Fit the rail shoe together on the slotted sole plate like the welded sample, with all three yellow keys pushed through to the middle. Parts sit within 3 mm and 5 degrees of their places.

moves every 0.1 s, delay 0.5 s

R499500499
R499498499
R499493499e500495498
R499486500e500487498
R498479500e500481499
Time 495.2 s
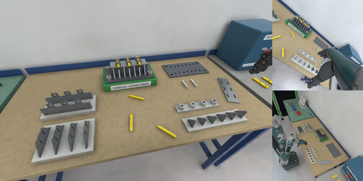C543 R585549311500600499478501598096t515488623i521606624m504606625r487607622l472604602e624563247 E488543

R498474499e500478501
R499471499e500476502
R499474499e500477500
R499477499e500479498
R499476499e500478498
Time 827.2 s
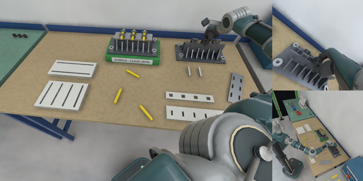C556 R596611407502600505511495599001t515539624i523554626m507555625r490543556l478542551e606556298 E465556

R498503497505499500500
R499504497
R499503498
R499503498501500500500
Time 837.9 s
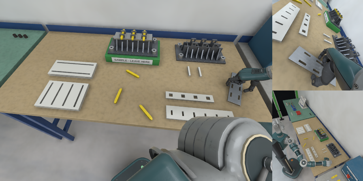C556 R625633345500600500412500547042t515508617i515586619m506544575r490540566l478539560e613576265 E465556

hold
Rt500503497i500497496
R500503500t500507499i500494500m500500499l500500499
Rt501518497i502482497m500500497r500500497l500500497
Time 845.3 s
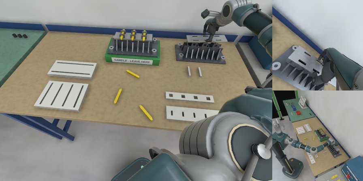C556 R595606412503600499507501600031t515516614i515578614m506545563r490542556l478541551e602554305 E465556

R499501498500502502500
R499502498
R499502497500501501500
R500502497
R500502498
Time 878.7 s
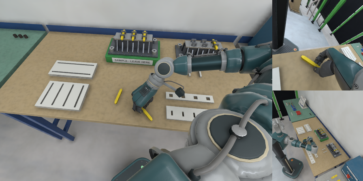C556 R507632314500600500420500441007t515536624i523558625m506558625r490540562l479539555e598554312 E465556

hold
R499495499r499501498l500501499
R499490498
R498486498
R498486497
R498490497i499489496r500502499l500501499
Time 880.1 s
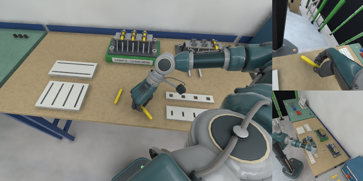C556 R506626314500600500420500441007t515536624i524558625m506558625r490543555l478542551e598554311 E465556

Rt502522492i497489496
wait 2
R501494500500501500500
R503489501500504500500
R506488504500508500500
R509490506500511500500
R512491509500515500500
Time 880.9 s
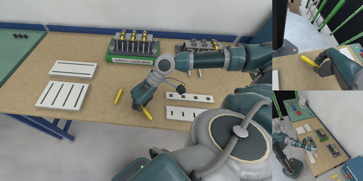C556 R507627314500600500420500441007t515536624i523558625m506558625r490543555l478542551e598554311 E465556

R514493510500518500500
R516495511500519500500
R516496511500519500500
R516496512500520500500
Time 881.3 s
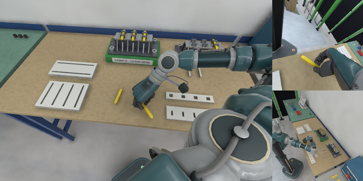C556 R508623315500600500415500447007t515536624i523558625m506558625r490543555l478542551e601553308 E465556

R516497512500520500500
R516497512501520500500t501521491m500488494e510497475
R516497512501520500500
R515496511500520500500
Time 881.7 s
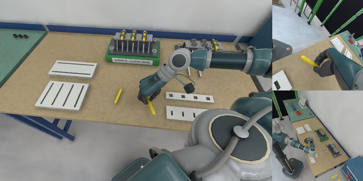C556 R515621320499600500404499472007t515536625i523558625m506558625r490543555l478542551e607550297 E465556

R515496511500519500500
R515497512500519500500
R516497512500520500500
R516497512500520500500
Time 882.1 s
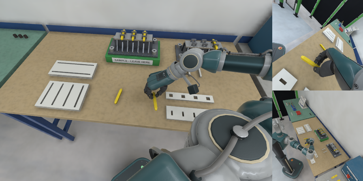C556 R521619326499600500400499500007t514536624i523558625m507558625r490543555l478542551e612548287 E465556

R515496511501520500500e503496484
R515497511501519500500e503498485
R515496511501519500500e501498488
R515497512500520500500e502498489
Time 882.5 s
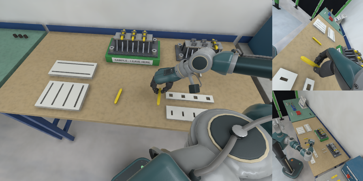C556 R527619330499600499403499524007t514536624i523558625m507558625r490543555l478542551e613546282 E465556

R514496512500520500500
R515497512500520500500
R515497512501520500500
R515497512501520500500
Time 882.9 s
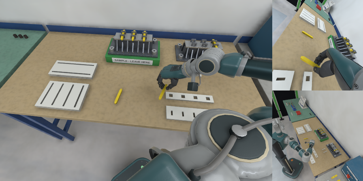C556 R534618336499600500415499553007t514536624i523558625m507558625r490543555l478542551e615544274 E465556

R514497511500520500500
R515497511500520500500
R515497512500520500500e501510497
R515497512500520500500
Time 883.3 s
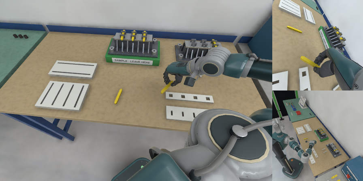C556 R540617341499600501434499575007t514536624i523558625m507558625r490543555l478542551e615544271 E465556

R515496512500520500500
R514496512501519500500
R514497512501519500500
R514497512501520500500
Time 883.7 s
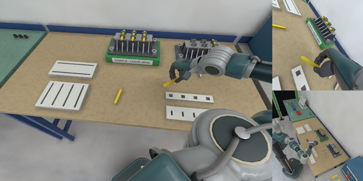C556 R547616347499600501457498590007t514536624i523558625m507558625r490543555l478542551e616546269 E465556

R515497512500520500500
R515497512500520500500
R515497512500520500500e499508510
R514497512500520500500e498507512
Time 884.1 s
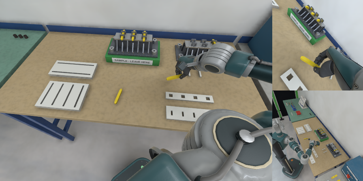C556 R553615352498600502483498599007t514536624i523558625m507558625r490543555l478542551e616549270 E465556

R514497512501519500500
R514497512501519499500
R515497511500520499500
R515497512500520500500
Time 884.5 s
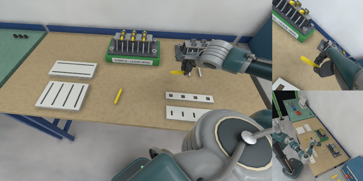C556 R559614356499600502508498600007t514536624i523558625m507558625r490543555l478542551e616550272 E465556

R514497512500520500500t502521492m498488494
R514496512501520500500
R514496512501520500500
R515497512500520500500
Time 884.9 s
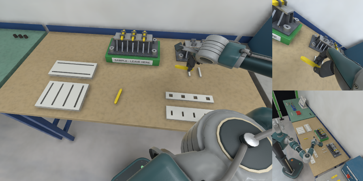C556 R566613362500600503538497592007t514536624i523558625m507558625r490543555l478542551e614552279 E465556

R515497512500520499500
R515497512500520499500
R514497511501520500500
R515497511501520500500
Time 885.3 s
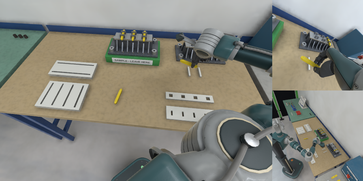C556 R572612368500600503563497578007t514536624i523558625m506558625r490543555l478542551e612552285 E465556

R515497511500519500500
R515497512500519500500
R515497512500520499500
R515496512501520499500
